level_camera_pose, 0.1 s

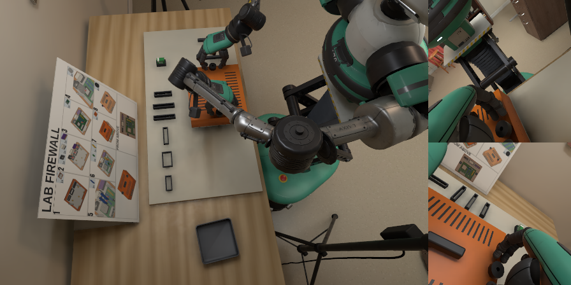R 23 757 606, -1 100 -2, -100 -1 0, 35, tips 15 22 124, 24 72 125, 7 72 125, -10 40 66, -22 39 59. L 47 757 423, 0 100 1, -99 0 -14, 36, tips 15 -21 125, 24 -72 125, 6 -73 125, -10 -40 66, -22 -39 59. Base. Camera 850, 3 92 38, 100 -4 0
R506689401499600498400499500035t500500500i500500500m500500500r500500500l500500500 L512689356500600501401500486036t500500500i500500500m500500500r500500500l500500500 B500500500

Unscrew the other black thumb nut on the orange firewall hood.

R506689401499600499412500547027t500505500i500495500m500496500l501500500 L511689355500600500406500534026t500494500i500505500m500505500
